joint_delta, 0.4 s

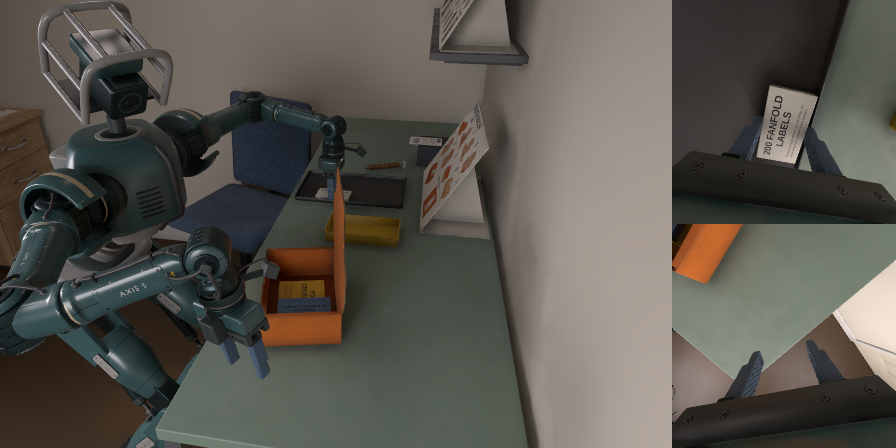R joints 89 62 -71 89 86 -98 -45, 511 -378 912, 18 3 -98, 93 -33 16, 60. L joints 103 84 -105 102 91 -87 21, 393 463 805, 1 -1 -100, 7 -100 1, 57. Torso joints 244. Base. Camera 823 -901 1506, -26 83 -50, 96 30 0

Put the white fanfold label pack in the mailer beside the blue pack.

R498500500501500502500500 L553481550552533405587494 T501 B500500500
